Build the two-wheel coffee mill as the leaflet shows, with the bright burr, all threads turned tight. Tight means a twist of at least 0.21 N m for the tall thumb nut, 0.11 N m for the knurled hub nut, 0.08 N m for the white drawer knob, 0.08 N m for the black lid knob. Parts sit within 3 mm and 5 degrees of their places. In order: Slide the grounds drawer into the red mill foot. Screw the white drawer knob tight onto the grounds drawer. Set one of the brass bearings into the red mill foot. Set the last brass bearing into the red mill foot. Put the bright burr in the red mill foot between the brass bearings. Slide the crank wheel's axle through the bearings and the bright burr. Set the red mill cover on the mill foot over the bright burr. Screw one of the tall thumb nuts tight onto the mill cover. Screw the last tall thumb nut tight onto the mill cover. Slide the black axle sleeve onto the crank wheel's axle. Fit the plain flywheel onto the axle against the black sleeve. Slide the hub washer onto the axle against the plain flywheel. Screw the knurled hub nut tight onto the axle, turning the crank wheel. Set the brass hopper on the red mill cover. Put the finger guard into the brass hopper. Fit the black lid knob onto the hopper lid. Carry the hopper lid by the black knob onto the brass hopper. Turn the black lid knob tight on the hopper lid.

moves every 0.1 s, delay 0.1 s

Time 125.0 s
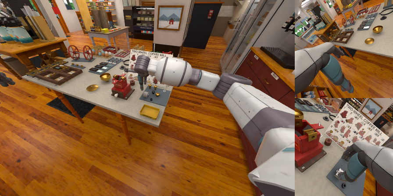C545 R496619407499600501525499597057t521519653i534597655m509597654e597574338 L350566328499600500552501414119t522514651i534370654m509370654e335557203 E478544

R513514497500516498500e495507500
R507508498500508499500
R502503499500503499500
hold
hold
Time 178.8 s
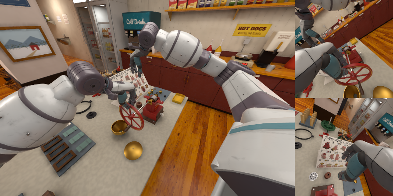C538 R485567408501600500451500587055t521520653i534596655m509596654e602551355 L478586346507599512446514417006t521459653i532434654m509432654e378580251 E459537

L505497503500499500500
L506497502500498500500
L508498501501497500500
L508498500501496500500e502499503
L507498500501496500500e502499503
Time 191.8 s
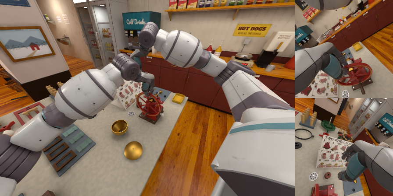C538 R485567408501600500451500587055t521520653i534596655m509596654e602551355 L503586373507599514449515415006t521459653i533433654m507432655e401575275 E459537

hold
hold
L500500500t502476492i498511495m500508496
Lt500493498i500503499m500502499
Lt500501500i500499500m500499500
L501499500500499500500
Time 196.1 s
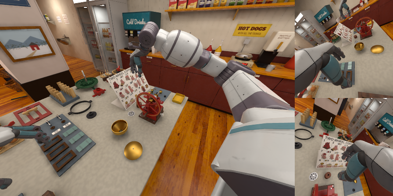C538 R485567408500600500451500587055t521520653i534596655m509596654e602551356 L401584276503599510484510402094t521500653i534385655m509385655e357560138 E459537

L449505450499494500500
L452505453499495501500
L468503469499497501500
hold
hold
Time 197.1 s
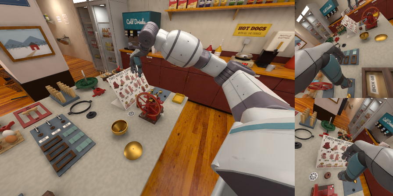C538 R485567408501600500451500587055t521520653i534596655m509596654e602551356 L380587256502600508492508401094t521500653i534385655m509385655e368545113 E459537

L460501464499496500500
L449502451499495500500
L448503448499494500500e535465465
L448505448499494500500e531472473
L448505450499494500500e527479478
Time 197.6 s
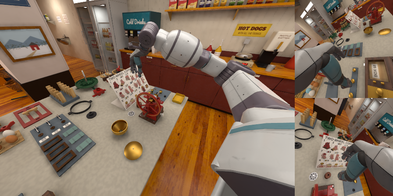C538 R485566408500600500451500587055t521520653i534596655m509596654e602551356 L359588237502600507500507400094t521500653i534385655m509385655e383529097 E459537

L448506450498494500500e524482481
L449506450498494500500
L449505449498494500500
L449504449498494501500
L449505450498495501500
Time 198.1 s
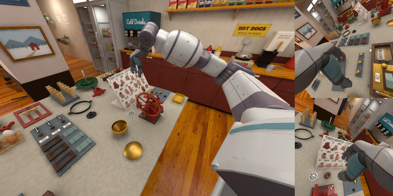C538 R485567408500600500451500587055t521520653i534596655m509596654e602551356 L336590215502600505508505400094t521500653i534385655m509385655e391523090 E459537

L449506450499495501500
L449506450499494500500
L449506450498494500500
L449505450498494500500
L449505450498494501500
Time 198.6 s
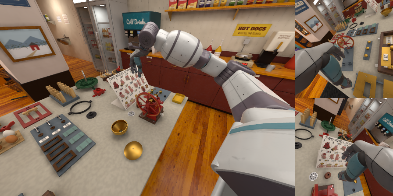C538 R485567408500600500451500587055t521520653i534596655m509596654e602551356 L310593190502600504518504402094t521500653i534385655m509385655e393523088 E459537

L449505450498494501500
L450506450498495501500
L449506450498495500500
L449506450498494500500
L449506451498494500500
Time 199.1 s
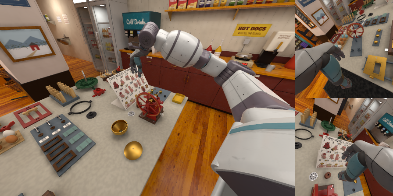C538 R485567408500600500451500587055t521520653i534596655m509596654e602551356 L284596166501600503527502404094t521500653i534385655m509385655e388528092 E459537

L450506451498494501500
L454506456498495501500
L460505462497495501500
L471504474
L482503484498497500500
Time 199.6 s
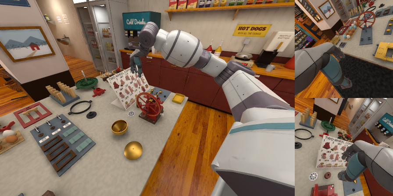C538 R485567408500600500451500587055t521520653i534596655m509596654e602551356 L258598142501600501536501407094t521500653i534385655m509385655e373541107 E459537

L492501493
L497500498
hold
hold
hold
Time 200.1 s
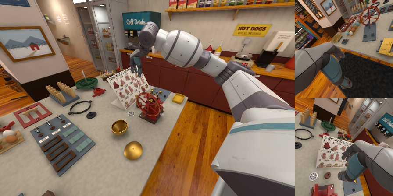C538 R485567408500600500451500587055t521520653i534596655m509596654e602551356 L255599139501600500538500407094t521500653i534385655m509385655e371542109 E459537

hold
hold
L499500501
hold
hold
hold
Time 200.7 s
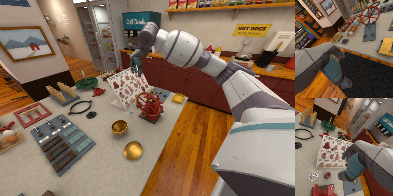C538 R485567408500600500451500587055t521520653i534596655m509596654e602551356 L255599139501600500538499407094t521500653i534385655m509385655e371543109 E459537

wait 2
B502497496
B504492489
B508486480
B511480473
B514474466
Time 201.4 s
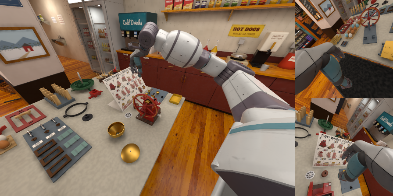C538 R485566408501600501451500587055t521520653i534596655m509596654e602552357 L255599139501600500538500407094t521500653i534385655m509385655e371543110 E459537

B516469460
B518465454
B519462450
B520460448
B521460447
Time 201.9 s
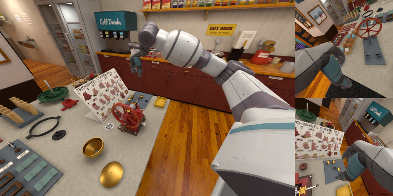C538 R485567408501600500451500587055t521520653i534596655m509596654e599551355 L255599139501600500538499407094t521500653i534385655m509385655e372543105 E459537

B521460447
B520461448
B519463451
B517466455
B515470461
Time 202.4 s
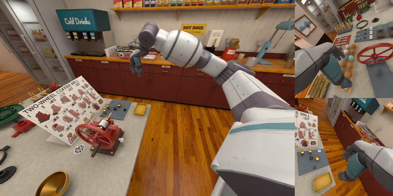C538 R485567408500600500451500587055t521520653i534596655m509596654e599551355 L255599139501600500538499407094t521500653i534385655m509385655e372543105 E459537

B513475467
B510481474
B507487482
B504494490
B504496493
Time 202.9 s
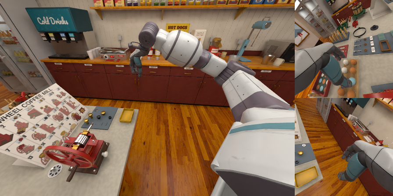C538 R484567408500600500451500587055t521520653i534596655m509596654e602551355 L255599139501600499538499407094t521500653i534385655m509385655e371543108 E459537

B511493485
B521485469
B532477452
B541469439
B548464430
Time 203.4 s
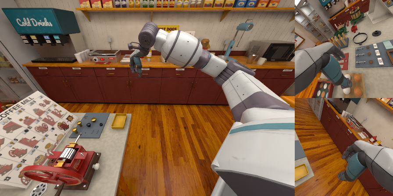C538 R485566408501600501451500587055t521520653i534596655m509596654e602552357 L255600139501600501538500407094t521500653i534385655m509385655e371543110 E459537

B551461424
B551460422
B549461425
B545465431
B539470441
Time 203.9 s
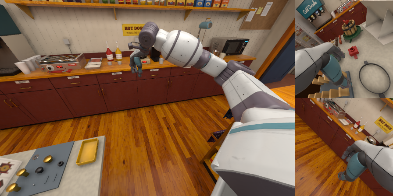C538 R485567408500600500451500587055t521520653i534596655m509596654e602551355 L255599139502600499538499407094t521500653i534385655m509385655e371543109 E459537

B531477453
B520485469
B509494485
hold
hold
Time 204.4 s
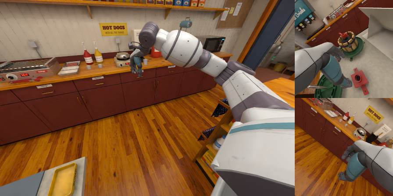C538 R485567408500600500451500587055t521520653i534596655m509596654e602551354 L255598139501600499538498407094t521500653i534385655m509385655e371542108 E459537

hold
hold
hold
hold
hold
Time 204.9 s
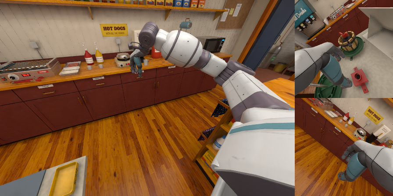C538 R485567408501600500451500587055t521520653i534596655m509596654e602551355 L255599139501600500538499407094t521500653i534385655m509385655e371543109 E459537

L500500498
hold
hold
E504500
E519500
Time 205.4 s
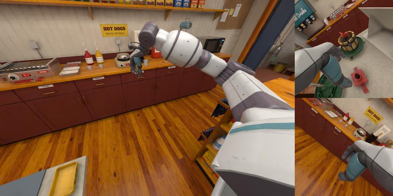C538 R485567408501600500451500587055t521520653i534596655m509596654e602551355 L255599139501600500537499407094t521500653i534385655m509385655e371543109 E459537

E543500
E573500
E602500
E629500
E652500
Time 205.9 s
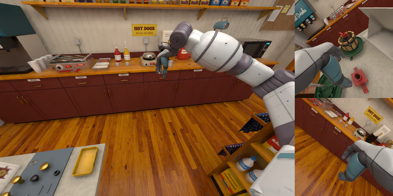C538 R538567404501600500478500598055t521520653i534596655m509596654e635551320 L240599213501600499509499400094t521500653i534385655m509385655e343543151 E476537

E669500
E679500
E682500
E679500
E669500
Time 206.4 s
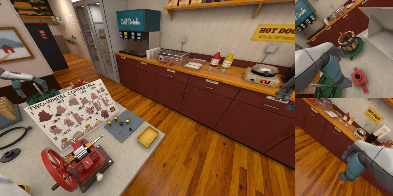C538 R666567296500600500567500574055t521520653i534596655m509596654e653551168 L338599430500600499424499435094t521500653i534385655m509385655e347543310 E530537

E653500
E631500
E604500
E574500
hold
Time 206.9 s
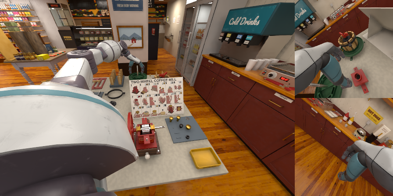C538 R674567178500600499598500517055t521520653i534596655m509596654e585551085 L497599485499600499400499495094t521500653i534385655m509385655e430543385 E568537

hold
hold
hold
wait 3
L499509500
L499520499
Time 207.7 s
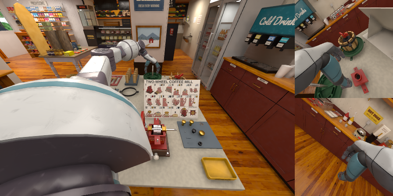C538 R670567166500600499599500510055t521520653i534596655m509596654e575551079 L515599484499600499400499503094t521500653i534385655m509385655e441543390 E572537

L498538499
L497550499
L496556499
L497551498
L498537498
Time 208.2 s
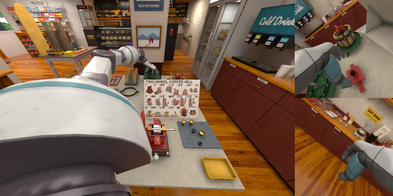C538 R670567166500600499599500510055t521520653i534596655m509596654e575551079 L513620484499600499400499503094t521500653i534385655m509385655e442546390 E572537

L499523499
L499510500
hold
hold
hold
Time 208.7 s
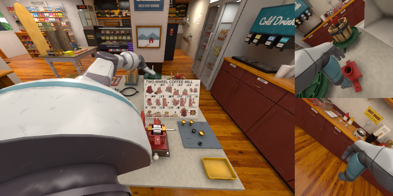C538 R670567166500600499599500510055t521520653i534596655m509596654e575551079 L513629483500600499400500503094t521500653i534385655m509385655e443548390 E572537

L499508498501500499500
L497518496501501499500
L497525497
L499525499
L501523501
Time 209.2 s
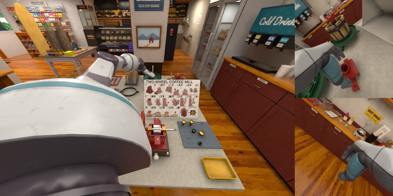C538 R670567166500600499599500510055t521520653i534596655m509596654e575551079 L512637482501600499400501503094t521500653i534385655m509385655e444550390 E572537

L500520500t500497500i500501500m500501500
L500514500t500494500i500504500m500505500
L499508500
Lt500494500i500504500m500505500
Lt500495500i500504500m500505500
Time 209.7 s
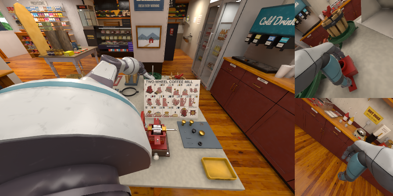C538 R670567166500600499599500510055t521520653i534596655m509596654e575551079 L512644482501600500400501503084t522494653i534389655m509390655e446553390 E572537

Lt500495500i500504500m500505500
L501501500500501500500t500495500i500504500m500505500
Lt500496500i500504500m500505500
L500500500500499500500t500496500i500504500m500505500
L499499500500499501500t500496500i500504500m500505500
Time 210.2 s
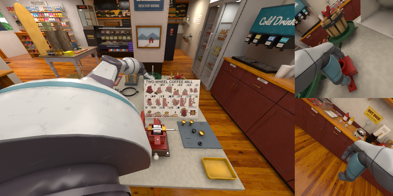C538 R670567166500600499599500510055t521520653i534596655m509596654e575551079 L512644482501600500400501504071t522487653i534395655m509397655e446553390 E572537

Lt500501500i500505500m500500499
L500500500500501500500t500495500i500502500m500503499
Lt501481498i499507499m500509498
Lt502468495i499513499m500515497
Lt502465494i499516499m500517497
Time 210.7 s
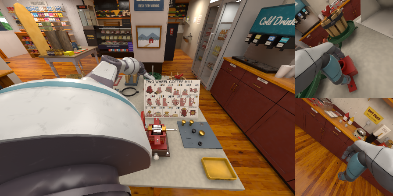C538 R670567166500600499599500510055t521520653i534596655m509596654e575551079 L512644482500600499400500504066t522484653i534398655m509398654e446553390 E572537

Lt502465493i499518498m499519496
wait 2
L500490500
L500478500
L500457500500498500500
L499436499500497499500
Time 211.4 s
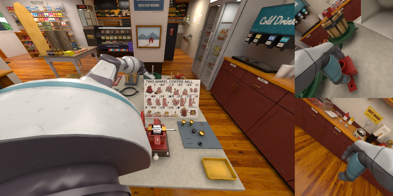C538 R670566166500600499599500510055t521520653i534596655m509596654e575551078 L512638482500600499400500504066t522484653i534398655m509398654e444549389 E572537

L499424499501496499500
L499422498501496499500
L500424498500495500500
L500425499499495499500e485484495
L500425499499495499500e489491496
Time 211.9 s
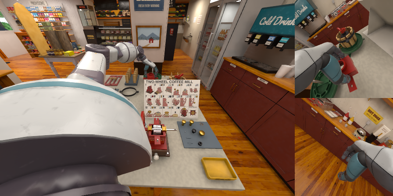C538 R670567166500600499599500510055t521520653i534596655m509596654e575551079 L512602482500600500400500496066t522484653i534398655m509398654e433536387 E572537

L500426498500496499500
L501428495500496500500
L505433490500495500500
L511445481500495500500
L518458471500495500500
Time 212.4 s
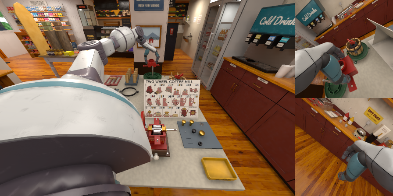C538 R670566166500600499599500510055t521520653i534596655m509596654e575551079 L513571480500600500401500488066t522484653i534398655m509398654e431534386 E572537

L526473458500496500500
L531484447500496499500
L535493440500496499500
L536496438500495499500
L538497437499495499500
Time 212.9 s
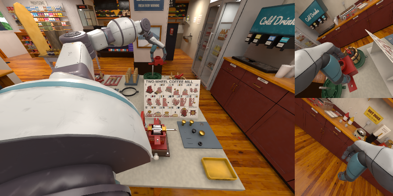C538 R670567166500600499599500510055t521520653i534596655m509596654e575551079 L526563457499600501402499480066t522484653i534398655m509398654e419524380 E572537

L538497437499496499500
L538497438499496499500
L538497438500496499500
L537496438500496499500e502495500
L537496437499496499500e507500504
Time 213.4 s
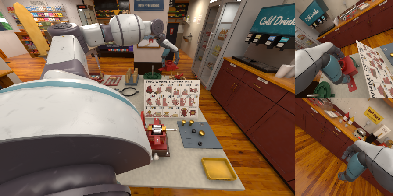C538 R670567166500600499599500510055t521520653i534596655m509596654e575551079 L546563423499600501404500471066t522484653i534398655m509398654e415516376 E572537

L537496437499495499500e511504507
L538497438499495499500e518508511
L538497438499496499500e525516515
L535497442499496500500e529524518
L522497462e521519513
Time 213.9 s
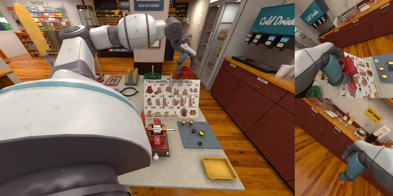C538 R670567166500600499599500510055t521520653i534596655m509596654e575551079 L562563395500600500407500464066t522484653i534398655m509398654e422519381 E572537

L509496484e509510506
L499496499500500499500e500501500
hold
Lt500465493
hold
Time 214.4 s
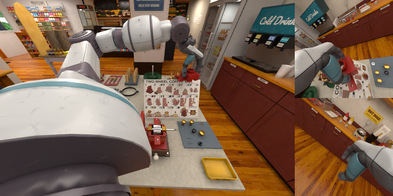C538 R670566166500600499599500510055t521520653i534596655m509596654e575551079 L566562388501600500407501463066t522484653i534398655m509398654e427524383 E572537

hold
L500496499
L500496498
hold
hold
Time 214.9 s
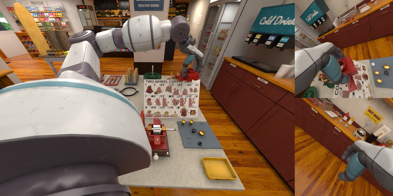C538 R670566166500600499599500510055t521520653i534596655m509596654e575551079 L566562388501600500407501463066t521484653i534398655m509398654e427524384 E572537

hold
L511497479500499500500
L523497459500497501500
L531498447500496501500
L531498451500496500500e568570518
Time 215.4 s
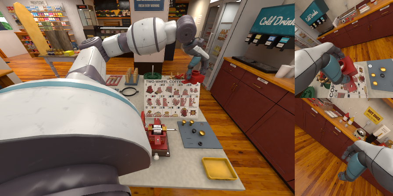C538 R670566166500600499599500510055t521520653i534596655m509596654e575551079 L573562376500600500409500459066t520484653i534398655m509398654e440538389 E572537

L529498453500497500500e568563512
L528496451500497500500
L529497447500496501500
L534496443501496501500t503465493m500519497
L537498439501496501500
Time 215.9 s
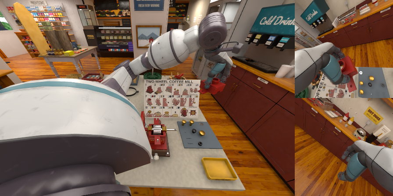C538 R670566166500600499599500510055t521520653i534596655m509596654e575551079 L588562351501600500412500453066t520484653i534398655m509398655e477564390 E572537

L538498436500496500500
L537497436500496500500e586513477
L536496437500496500500e576495478
L536497437500495500500e564473482
L536499438500495500500e556457484
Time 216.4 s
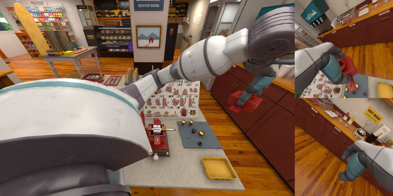C538 R670567166500600499599500510055t521520653i534596655m509596654e575551079 L605563320500600500416500446066t521484653i534398655m509398655e516567380 E572537

L536502439500496500500e551451483
L536507439500496500500e549450479
L536510440499495500500e546449476
L535513440499495499500t504465493e545447470
L534515440499496499500e544445464
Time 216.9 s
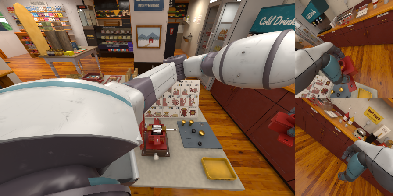C538 R670567166500600499599500510055t521520653i534596655m509596654e575551079 L621567292499600501420500440066t521484653i534398655m509398655e536547371 E572537

L535515440500496499500e543445459
L535516441499495499500e545461452
L535516441499495499500e547484447
L535517441499496500500e546499445
L536517440499496500500e542491441
